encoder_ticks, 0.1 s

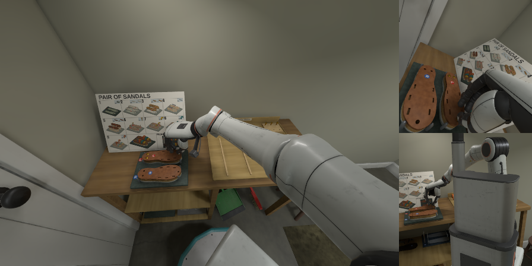R joints -61 5 113 43 46 -95, 204 556 872, -5 17 -99, -29 94 17, 9, tips 22 53 176, 34 84 178, 9 84 178, -14 57 94, -31 55 84. Torso joints 322. Base. Head 43 46. Camera -2 209 1390, 51 47 -72, 68 -73 0
1350,2103,3332,2534,2573,971,9,22,53,176,34,84,178,9,84,178,-14,57,94,-31,55,84,322,0,0,2048,2537,2572

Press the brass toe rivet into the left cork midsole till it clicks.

1350,2119,3352,2588,2552,916,25,18,37,179,34,84,178,9,84,178,-14,58,93,-30,55,84,320,0,0,2048,2536,2572
